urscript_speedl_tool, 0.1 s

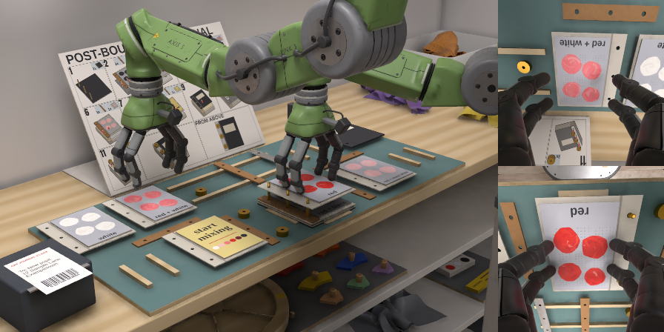R 102 562 1299, 0 100 0, -74 0 -67, 67, tips 18 -40 146, 18 43 146, -18 43 147, -18 -43 147. L -190 540 1294, 0 100 0, -74 0 -67, 76, tips 18 46 147, 18 -46 147, -18 -45 147, -18 46 147. Base. Camera 626, -1 38 92, 100 2 0

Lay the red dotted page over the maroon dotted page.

speedl(in_tool([0.000, 0.001, 0.049, 0.00, 0.00, 0.00]), a=5) # right
rq_move(149) # right
set_thumb([0.000, 0.000, 0.000]) # right
set_index([0.000, 0.000, 0.000]) # right
set_middle([0.000, 0.000, 0.000]) # right
set_ring([0.000, 0.000, 0.000]) # right
speedl(in_tool([0.000, 0.000, 0.000, 0.00, 0.00, 0.00]), a=5) # left
rq_move(101) # left
set_thumb([0.000, 0.000, 0.000]) # left
set_index([0.000, 0.000, 0.000]) # left
set_middle([0.000, 0.000, 0.000]) # left
set_ring([0.000, 0.000, 0.000]) # left
set_base([0.000, 0.000, 0.00])
